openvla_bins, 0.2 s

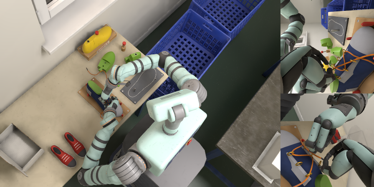R -201 22 1601, -34 21 92, -46 81 -36, 0, tips 14 33 91, 16 43 92, 6 37 53. L -175 41 1596, -55 -26 79, -69 67 -26, 4, tips 15 -27 91, 15 -52 92, 5 -36 62. Base. Camera 2436, 12 -35 -93

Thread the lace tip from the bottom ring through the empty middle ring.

128 128 128 128 128 128 0 128 128 128 128 128 128 128 128 128 127 128 128 128 127 127 16 128 129 128 128 127 128 128 128 128 128 128 128
